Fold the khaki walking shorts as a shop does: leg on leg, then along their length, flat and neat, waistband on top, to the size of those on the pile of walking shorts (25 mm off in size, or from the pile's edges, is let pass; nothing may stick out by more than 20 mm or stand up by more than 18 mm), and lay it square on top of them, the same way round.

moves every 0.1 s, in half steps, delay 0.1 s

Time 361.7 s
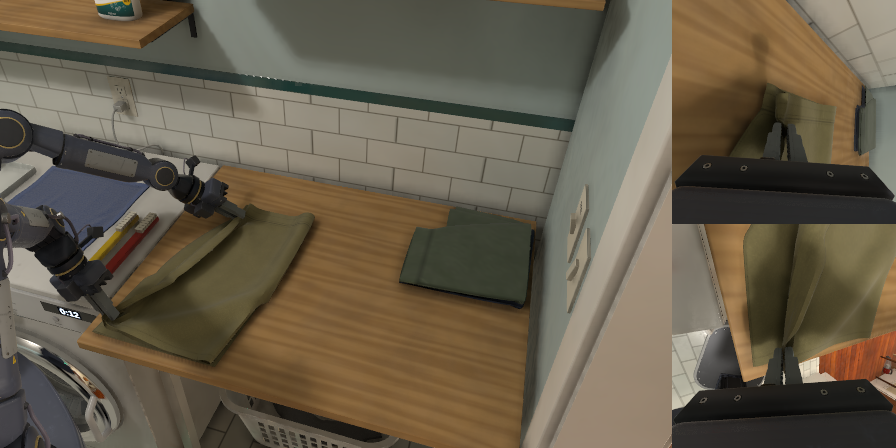C540 R384721444539591488587459473003e376616394 L439722528569570521573435477008e339640487

R498508499500500500504 L494504498502498501497
R497504498 L493500499500500503506
R497502498500500500509 L494498498499500502510
R496498499500500503500 L494496501500500500504
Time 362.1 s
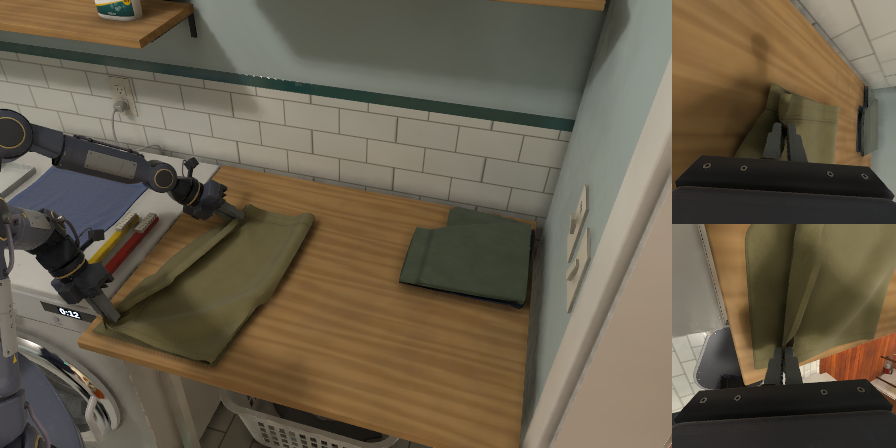C540 R384723445539591488587459473003e376617395 L438723528568570522573436478008e338640487

R493496499500500503516 L494496498500500500504
R496496499502500504500 L494494498
R493496499502500504508 L493494499500500500509
R493496499502500504500 L492492501
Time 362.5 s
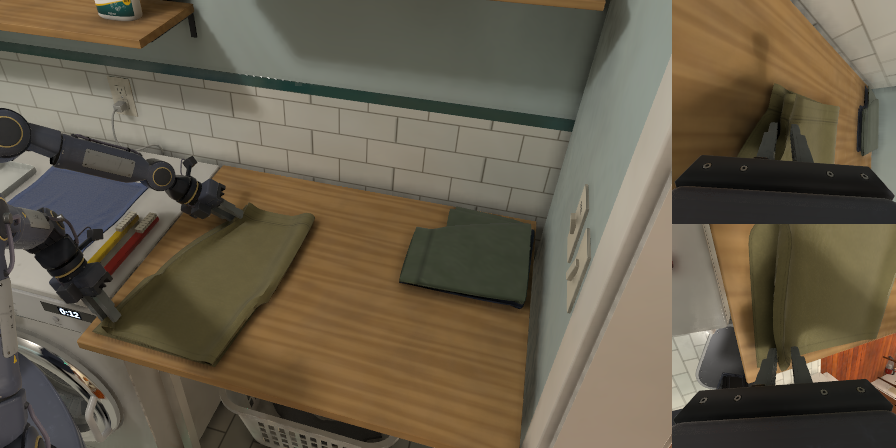C540 R383723445538592488588460473019e376617395 L437723528568570522574436478018e337639487

R492496501502500504503 L492494501500500500510
R492496501502500504500 L492494501
R492496501502500504500 L490494500
R486496502502500507500 L486494502502500501500
